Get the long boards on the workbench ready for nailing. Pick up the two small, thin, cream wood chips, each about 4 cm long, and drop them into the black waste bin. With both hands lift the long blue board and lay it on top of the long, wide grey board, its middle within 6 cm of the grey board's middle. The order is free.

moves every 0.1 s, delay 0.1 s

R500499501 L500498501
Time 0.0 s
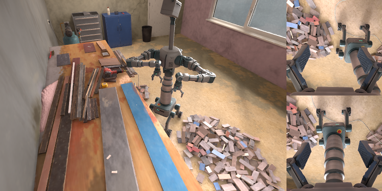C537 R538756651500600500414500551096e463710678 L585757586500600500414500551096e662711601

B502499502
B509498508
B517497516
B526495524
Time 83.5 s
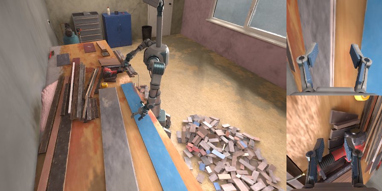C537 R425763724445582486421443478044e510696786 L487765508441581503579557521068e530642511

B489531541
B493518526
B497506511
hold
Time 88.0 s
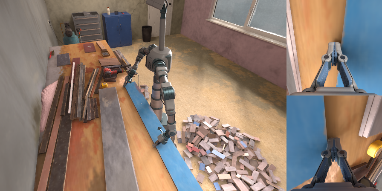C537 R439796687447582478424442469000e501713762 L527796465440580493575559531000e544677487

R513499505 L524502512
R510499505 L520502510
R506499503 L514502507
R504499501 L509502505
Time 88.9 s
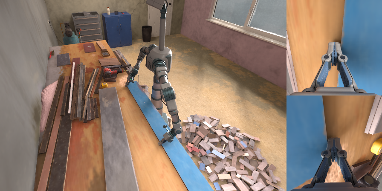C537 R444797689447582478424442469000e503712763 L536797469441580494575558531000e545679487

R502491501499500504500 L502491502497499503500
R505486503497500507500 L504485505495497506500
R510484505495500510540 L508481509492496508540
R518485509494500513540 L516483516490495511540
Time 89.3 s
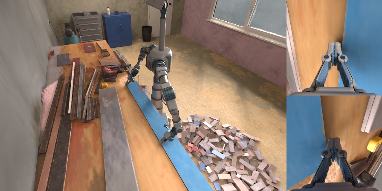C537 R446792689441577476429436471000e508709766 L538793470436576487570564530000e545677487

R527489512494500515540 L525488523490493512540
R535493514494499515535 L531493528489492513530
R540496516494499515500e520489507 L535496531489492514500
R541498518494500516500 L536498533489492514500
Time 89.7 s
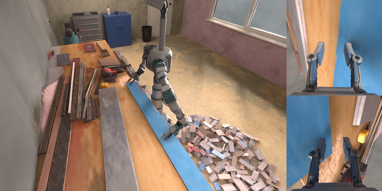C537 R456789694428563470442422476044e517705769 L547788479427562472557578526044e547686487

R540498517493500516500 L535498532489493513500
R535498513494500513500 L529498528491494512500
R528498511495500510500 L523499523493495510500e524531517
R524499510496500509500 L521499521494495508500e535515516
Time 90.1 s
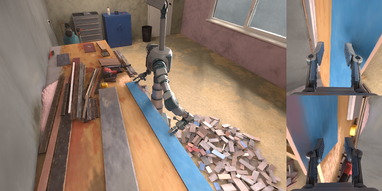C537 R473788701416543466461409483044e523703771 L561788491421542456538591518044e554707494

R523501510496500510500 L521500520494495509500e546507519
R524504510495500512500 L522502519493494510500e553507526
R524507510495500512500 L522505518492494511500e552511533
R519514508495500513500 L518512514492494512500e542520538
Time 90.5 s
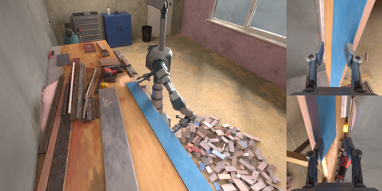C537 R483789705411526463476404490044e527708769 L571789500420526446524596511044e573712502

R513520506494500513500 L512519509493493512500e532527541
R507521503495500511500 L505521505495494511500e522527539
R503519501497500509500 L502518503496496508500e514524534
R501513500498500505500 L501512501498497505500e507516523
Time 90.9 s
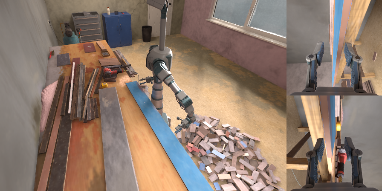C537 R490796708408506461495400498044e531721763 L577796505422505437505600502044e588722520

R500506500499500502500 L500506501499498502500e504508512
R499502500 L499502500
R499500500500501500500
hold
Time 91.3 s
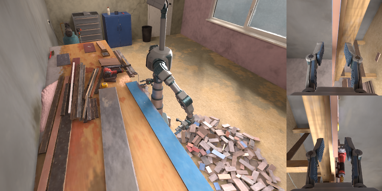C537 R491801708408500461500400500044e532727759 L577800505424499435500600499044e591727527

hold
hold
hold
R498499499 L498500499
R497499499
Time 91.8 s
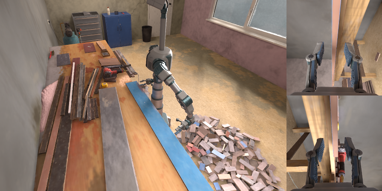C537 R491801708408500462500400500044e532727759 L577800505424500435500600500044e591727526

L498499499
hold
hold
R496499499 L497499498
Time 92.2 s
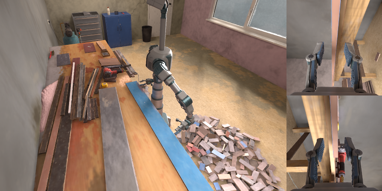C537 R490800708408500462500400500044e532727759 L576800505424500435500600500044e590727526

R493499497 L493499497e501498499
R487499495 L487499495e502496498
R483499493 L483499493
R479498491 L479498491
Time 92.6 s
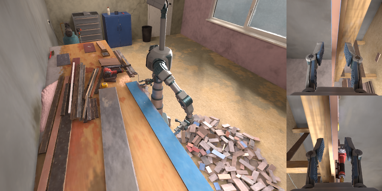C537 R487800707408500462500400500044e531727759 L574800504424500435500600499044e591726526

R478498490 L478498490
R481498492 L481499492
R486498494500500500460 L485499494500500500460
R491499497500500500460 L491499497500500500460
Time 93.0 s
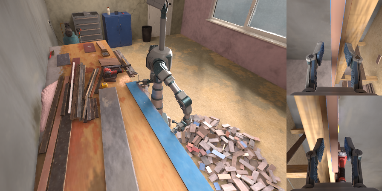C537 R478800703408500462500400500044e528728758 L565800500424500435500600499044e588724521

R495499499500500500460 L496499498500500500460
R498499500500500500464 L498499499500500500472
L499498500
R500497500 L499496500
